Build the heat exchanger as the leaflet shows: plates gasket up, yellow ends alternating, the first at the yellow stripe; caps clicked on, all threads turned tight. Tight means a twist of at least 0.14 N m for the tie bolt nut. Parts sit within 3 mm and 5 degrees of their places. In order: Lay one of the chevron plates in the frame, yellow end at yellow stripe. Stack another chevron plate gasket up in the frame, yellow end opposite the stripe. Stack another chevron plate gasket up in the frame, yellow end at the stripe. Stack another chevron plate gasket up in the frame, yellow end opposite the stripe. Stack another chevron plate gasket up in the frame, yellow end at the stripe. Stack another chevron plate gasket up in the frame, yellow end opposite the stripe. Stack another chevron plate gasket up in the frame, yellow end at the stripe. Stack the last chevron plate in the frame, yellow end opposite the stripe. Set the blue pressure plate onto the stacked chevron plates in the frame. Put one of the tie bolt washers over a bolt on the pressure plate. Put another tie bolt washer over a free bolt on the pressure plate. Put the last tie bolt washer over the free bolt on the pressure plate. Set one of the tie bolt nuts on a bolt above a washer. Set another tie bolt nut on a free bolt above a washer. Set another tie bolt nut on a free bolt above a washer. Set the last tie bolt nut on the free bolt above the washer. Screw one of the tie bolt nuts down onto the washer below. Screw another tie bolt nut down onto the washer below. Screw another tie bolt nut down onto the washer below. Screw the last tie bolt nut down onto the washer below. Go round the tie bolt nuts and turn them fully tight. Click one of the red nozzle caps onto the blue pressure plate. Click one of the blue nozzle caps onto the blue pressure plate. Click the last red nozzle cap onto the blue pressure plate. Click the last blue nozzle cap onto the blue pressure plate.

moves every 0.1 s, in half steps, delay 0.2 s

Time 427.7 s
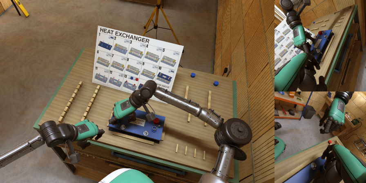C554 R491703353500600502404501472022t517521607i516573608m506543574r490540566l479539559e587664325 L464700327499600501422500437010t518471606i517434608m506456574r490460566l479461559e378657260

B487483553
B490486543
B492490533
B495494521
B498497510
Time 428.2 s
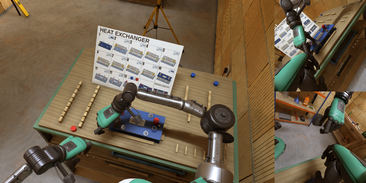C554 R477703344500600502413501451022t517521607i516573608m506543574r490540566l479539559e576664338 L456700312499600501439500421010t518471606i517434608m506456574r490460566l479461559e388657226

hold
hold
hold
hold
R505480497
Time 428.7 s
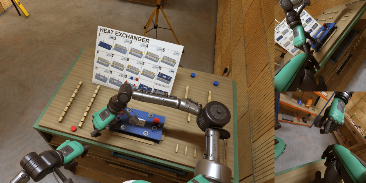C554 R474703343500600502414500449022t517521607i516573608m506543574r490540566l479539559e575664339 L455700310499600500441500419010t518471606i517434608m506456574r490460566l479461559e389657224

R509458498500502500500
R515424499500504500500
R521396498500506500500
R527380498500508500500e510452492
R531380500500510500500
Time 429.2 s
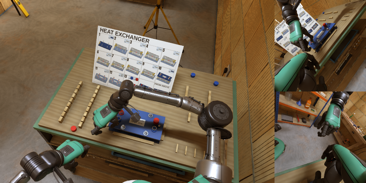C554 R476695342499600502413500450022t517521607i516573608m506543574r490540566l479539559e576661339 L455700310499600500441500419010t518471606i517434608m506456574r490460566l479461559e389657224

R547398512500518500500
R564428526500526498500
R589460544500538498500
R604484557500546500500
R613496563500550500500
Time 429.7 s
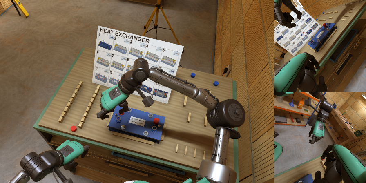C554 R489666346500600502406501466022t517521607i516573608m506543574r490540566l479539559e587653334 L455700310499600500441500419010t518471606i517434608m506456574r490460566l479461559e389657224

R615498565498552500500e578516449
R615500565500552498500e572516448
R615500565500552498500e562518450
R613498565500552498500e551518454
R612498567500552498500
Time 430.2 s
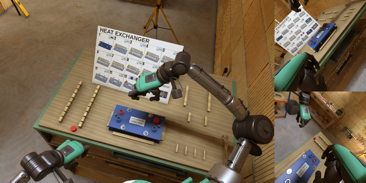C554 R517665361500600502400500507022t517521607i516573608m506543574r490540566l479539559e604657324 L455700310499600500441500419010t518471606i517434608m506456574r490460566l479461559e389657224

R607500572500552498500
R601500581500552498500
R591500593502552498500
R585500600502552498500
R580500605502552498500
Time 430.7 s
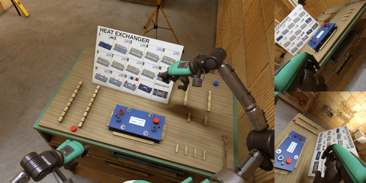C554 R548665381500600501417500557022t517521607i516573608m506543574r490540566l479539559e614661314 L455700310499600500441500419010t518471606i517434608m506456574r490460566l479461559e389657224

R577500607500552498500
R577500607502554498500
R577498607502554498500e464478533 Le500500502
R577498607502552498500e456474536
R576502604503550497500e441470545
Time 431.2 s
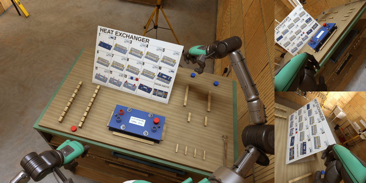C554 R571666408500600500453500589022t517521607i516573608m506543574r490540566l479539559e607658321 L455700310499600500441500419010t518471606i517434608m506456574r490460566l479461559e389657224

R564522593503544497500
R549544578503536497500
R529578557502524498500
R512606537502514498500
R503624525502508498500
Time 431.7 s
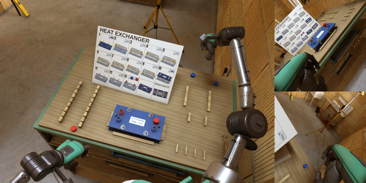C554 R588672432501600499491501600022t517521607i516573608m506543574r490540566l479539559e595655330 L455700310499600500441500419010t518471606i517434608m506456574r490460566l479461559e389657224

R498630520502506498500
R496628520
R496622518502504500500e495530505
R499598514
R500570510500504500500
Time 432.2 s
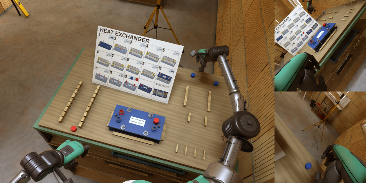C554 R589701438501600500497500600022t517521607i516573608m506543574r490540566l479539559e596664330 L455700310499600500441500419010t518471606i517434608m506456574r490460566l479461559e389657224

R499538504500502500500
hold
hold
hold
hold
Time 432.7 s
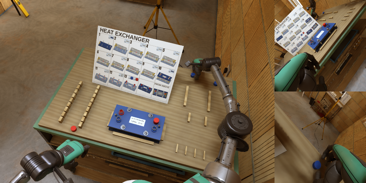C554 R589718440501600500500500600022t517521607i516573608m506543574r490540566l479539559e594668331 L455700310499600500441500419010t518471606i517434608m506456574r490460566l479461559e389657224

hold
hold
R498498500
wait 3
R500506500
R502512500
R502520500
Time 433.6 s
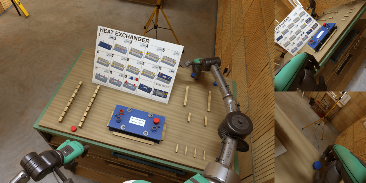C554 R588718440501600500500500600022t517521607i516573608m506543574r490540566l479539559e594668331 L455700310499600500441500419010t518471606i517434608m506456574r490460566l479461559e389657224

R502522500502500502500t500503500i500497500
R500518500t500505500i500495500
R502510500
Rt500503500i500495500
Ri500495500
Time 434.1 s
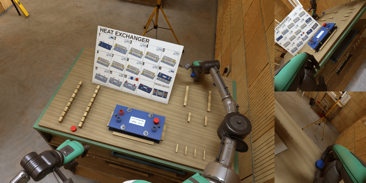C554 R589722440500600501500499600017t517524607i517570608m506543574r490540566l479539559e594670331 L455700310499600500441500419010t518471606i517434608m506456574r490460566l479461559e389657224

Rt501502500i501495500
R500498500t501502500i501495500
R500490500t501503500i501495500
R500476498t500500499i500499499
R501448494t499502498i500497498m500501499r500500499l500500499
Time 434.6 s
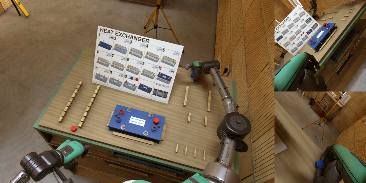C554 R589722440500600501500499600011t518527607i518563608m506543574r490540566l479539559e594670332 L455700310499600500441500419010t518471606i517434608m506456574r490460566l479461559e389657224

R502420490500498500500t500505498i501495497m501500497r500500497l501500497
R504394482
R507380479500496500500t501506498i501493497m500500497r500500497
R507372477m500500497r500500497l500500498
R505370475498496500500m500500497l500500498e501458496
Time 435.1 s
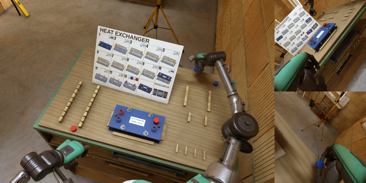C554 R589700437500600501498499600010t518528606i518563608m507543571r490540563l479539557e598663329 L455700310499600500441500419010t518471606i517434608m506456574r490460566l479461559e389657224

R505368475498496500500t500505498m500500497r500500497l500500498e492454500
R505368477500496500500m500500497r500500497l500501498e480452506
R503374474500496500500e476452507
R499382467498492500500m500500497r500501498l500501498e480452500
R487408448498486500500e511472486 Le498498502
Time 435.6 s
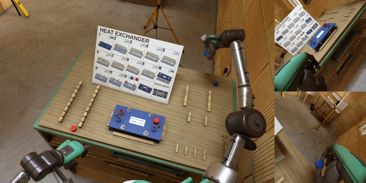C554 R591666430500600501495499600010t518529607i518563608m506543566r491540559l479540553e595652329 L455700310499600500441499419010t518471606i517434608m506456574r490460566l479461559e389657224

R473438427500476500500
R461474404498468500500m500501499r499501499l500501499
R452486398500464500500
R466500427498476500500
R486502470m500501499r500501499
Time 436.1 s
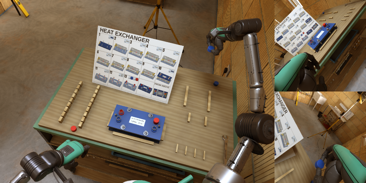C554 R583651410501600502473498596010t518529607i518563608m506544563r490541557l478541552e606653321 L455700310499600500441500419010t518471606i517434608m506456574r490460566l479461559e389657224

hold
R498504502498498502500
hold
hold
hold
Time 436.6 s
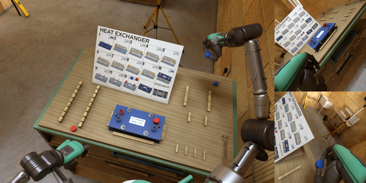C554 R581652407500600501468500595010t518529607i518563608m506545562r490542556l478542551e607654320 L455700310499600500441500419010t518471606i517434608m506456574r490460566l479461559e389657224

hold
R476500452500484500500
R453500404500466500500
R444498378500458500500
R440498377500458502500
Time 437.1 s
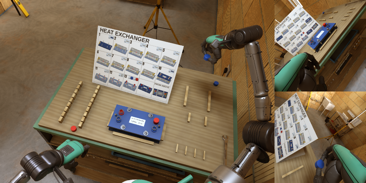C554 R578652401500600501461499592010t518529607i518563608m506545562r490542556l478542551e609655319 L455700310499600500441499419010t518471606i517434608m506456574r490460566l479461559e389657224

R435500384498456502500
R426500398498456502500
R409500419498456502500
R393500438498456502500
R379500456498456502500
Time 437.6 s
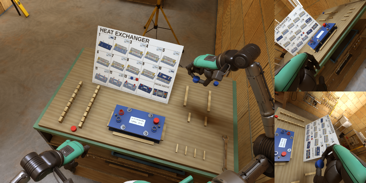C554 R558652370500600502426499568010t518529607i518563608m506545562r490542556l478542551e617661309 L455700310499600500441500419010t518471606i517434608m506456574r490460566l479461559e389657224

R371500464498458502500e457472546
R368500468498458502500e451468549
R370500468498458502500t498505497r500501499e444466549
R371500470500458502500e436466550
R373504471500458502500
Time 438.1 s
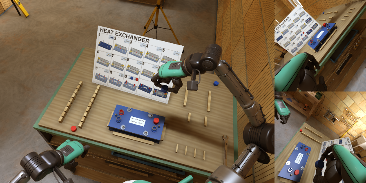C554 R525652360500600500406500535010t518529607i518563608m506545562r490542556l478542551e606654321 L455700310499600500441499419010t518471606i517434608m506456574r490460566l479461559e389657224

R387520476500464502500
R403544483500470502500
R429576497500480502500
R451604508500488502500
R466620513500494502500e501532506
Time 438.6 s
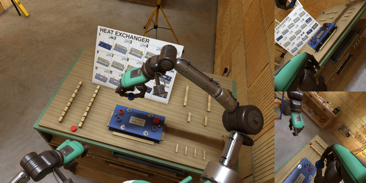C554 R499658356500600500400500507010t516529607i518564608m506545562r490543556l478542551e593650330 L455700310499600500441500419010t518471606i517434608m506456574r490460566l479461559e389657224

R472626515500496500500e505534503
R475624513502496500500e501534504
R475620513502496500500e494534507
R479594510502496502500e495526505
R486568507e493518505
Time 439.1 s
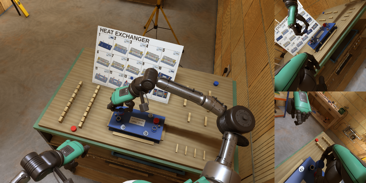C554 R489692360500600500400500501010t516529607i518564608m506545562r490543556l478542551e590660333 L455700310499600500441500419010t518471606i517434608m506456574r490460566l479461559e389657224

R493532505
R498510500500500500500
Rt501505497
hold
R502500502
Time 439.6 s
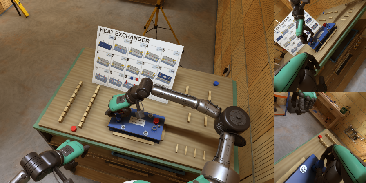C554 R487702361499600500400499500010t516529607i518564608m506545562r490543556l478542551e589662334 L455700310499600500441500419010t518471606i517434608m506456574r490460566l479461559e389657224

R502504502502500500500
R499510504503500503500
R497516505503500503500
R499520506503500503500
R499520504503500503500
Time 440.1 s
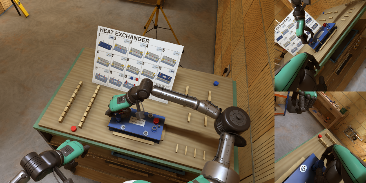C554 R487703362498600502400498500010t517529607i518564608m506545562r490543556l478542551e590663334 L455700310499600500441500419010t518471606i517434608m506456574r490460566l479461559e389657224

R500516502
R500512500502500500500
hold
hold
R500500500
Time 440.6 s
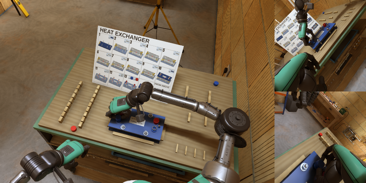C554 R487708362497600504400497500010t517529607i518564608m506545562r490543556l478542551e590664333 L455700310499600500441500419010t518471606i517434608m506456574r490460566l479461559e389657224

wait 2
R500502498t501507496i502491496m500500501r500500501
R500508498t501514494i503485493m500500502
R500514500t502519490i504480489
R500520500i504480488m500499500
R500522498t502521489i504479488m500500499r499500499
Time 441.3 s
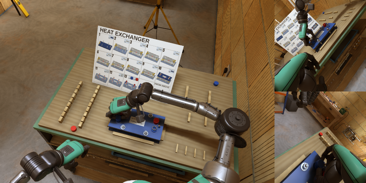C554 R487709363497600504400497500010t517529607i518563608m506545564r490543557l478542551e590665333 L455700310499600500441500419010t518471606i517434608m506456574r490460566l479461559e389657224

R500528498
R500534498
R500536498
R500534498
R500528498
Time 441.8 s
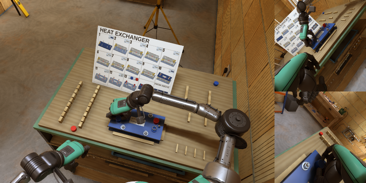C554 R487710363495600505400495500010t517529606i518564607m506545563r489543556l478542551e591665333 L456700310499600501441500419010t518471606i517434608m506456574r490460566l479461559e389657224

R500516498
R498504498
R498498498
R498492498
R500492498
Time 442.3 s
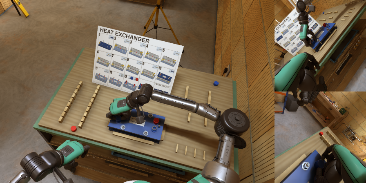C554 R487710363497600504400497500010t517529607i518563608m506545563r489543556l478542551e590665333 L455700310499600500441500419010t518471606i517434608m506456574r490460566l479461559e389657224

hold
hold
R500498498
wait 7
R500496500t502516492i503484491 L493494515500496500500t499504500i500497500
Rt501505498i501495498 L482488537500492500500t499509501i499493499
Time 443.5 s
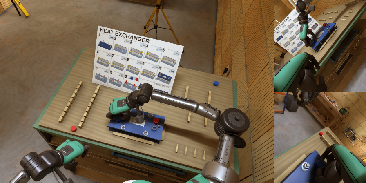C554 R487710363497600504400497500010t517529607i518563609m506545563r489543556l478542551e590665333 L455700310499600500441500419010t518471606i517434608m506456574r490460566l479461559e389657224

Rt500499500i500501500 L469482567500484500500t499508501
R500498500t500498500 L458484591500478500500t499504500i499496500
Rt500498500i500502500 L451492606500474500500e518488561
Rt500497500i500502500 L448506610500474500500t500500499e523492566
R500494498t499494500i499507499m500499502r500499502l500499501 L452530600502476500500e523506564
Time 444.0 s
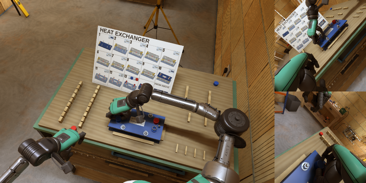C554 R487709363497600504400497500013t517527608i517565609m506545563r489543556l478542551e590665333 L448697326499600500452499412022t517479607i517428608m506456574r490460566l479461559e392655235

R500482498t499492499i499508499m500499506 L459560587502480502500e521520556
R502458500500502500500t499496499i499506499r500498506l501498505 L465584568502484502500e517528545
R505434503500504500500t500500499m500500506r500499504l501499504 L472590553502486500500
R513410507500506500500m500500505 L483574533502490500500
R520394510500510500500m500500505r500500502l500500502 L490546520
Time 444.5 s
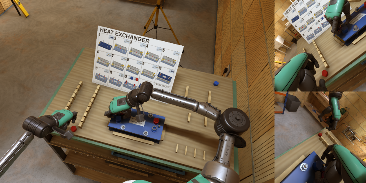C554 R487705363497600504400497500024t516520607i516573608m506544568r490541559l478540553e590664333 L439708348499600499467499406022t517478606i517427608m506456574r490460566l479461559e396658247

R535398518498520500500 L496520509
R554414526498532500500r500500502l500500502e528472482
R580446538500546500500r500500502 L500500500502498500500
R602474548500558498500r500500502l501500502
R615492555498566500500r500500502
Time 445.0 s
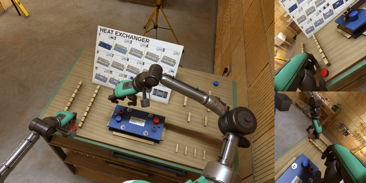C554 R496680367497600504402496519022t517521606i516573608m506544574r490541563l478540558e597657329 L436719353499600499471499404022t517478606i517427608m506456574r490460566l479461559e398663251

R617496558500568500500
R618500558500568500500r500499501
R618500558500568498500
R618500558498568498500
R618500558498568498500
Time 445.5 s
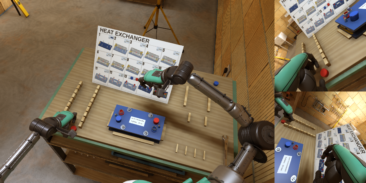C554 R527678382499600504430496571022t517521606i516573608m506544574r490540566l479539559e611661317 L436719353499600500472500404022t517478606i517427608m506456574r490460566l479461559e398663251

R618500558500568500500
R618500560500570498500
R618500560500570498500
R618500560500568498500
R618500558498568498500
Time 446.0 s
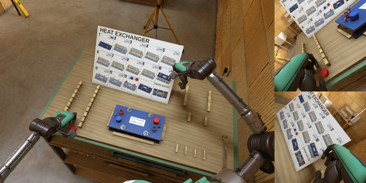C554 R559678397500600502486498599022t517521606i516573608m506544574r490540566l479539559e615662313 L436719353499600500472500404022t517478606i517427608m506456574r490460566l479461559e398663251

R618500558498568498500
R618500560500570498500e478490526
R616502560500568498500e471482533 Le500496500
R615504557500568498500
R611508556500564498500
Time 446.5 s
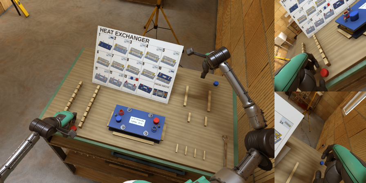C554 R590678412500600501547499588022t517521606i516573608m506544574r490540566l479539559e611660318 L436719353499600500472500404022t517478606i517427608m506456574r490460566l479461559e398662251

R590534548498552498500
R568564535498540498500
R544596522501526496500
R524618513501514496500
R515624507500510498500
